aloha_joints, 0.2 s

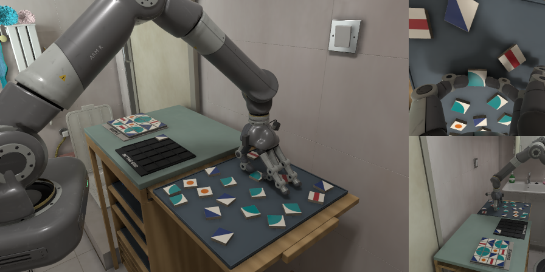R joints -28 45 -14 89 -4 55 61, 645 183 843, 1 -3 -100, 42 -90 3, 32, tips 0 -29 158, 30 121 160, 0 27 160, -30 123 159. Torso joints 725. Base. Camera 285 -550 1341, 23 88 -41, 96 -27 -3
[-0.487, 0.788, -0.241, 1.554, -0.064, 0.958, 1.063, 0.21, 0.000, -0.029, 0.158, 0.030, 0.121, 0.160, 0.000, 0.027, 0.160, -0.030, 0.123, 0.159, 0.725, 0.000, 0.000, 0.000]

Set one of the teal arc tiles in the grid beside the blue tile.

[-0.487, 0.788, -0.241, 1.553, -0.064, 0.958, 1.063, 0.21, 0.000, -0.030, 0.158, 0.030, 0.124, 0.158, 0.000, 0.024, 0.160, -0.030, 0.124, 0.157, 0.725, 0.000, 0.000, 0.000]
